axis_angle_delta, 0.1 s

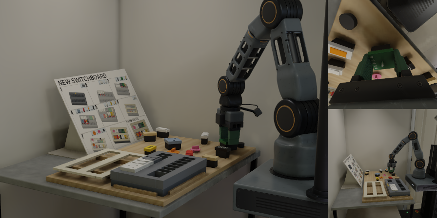R 350 -168 62, 1 0 -100, -80 60 0, 48. Base. Camera -374 1537 504, 49 -85 -18, -86 -50 1

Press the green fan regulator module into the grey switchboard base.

position: 0.0 0.3 2.9; rotation: -0.11 -0.19 0.98 0.3; gripper: 3.8
base: 0.0 0.0 0.0
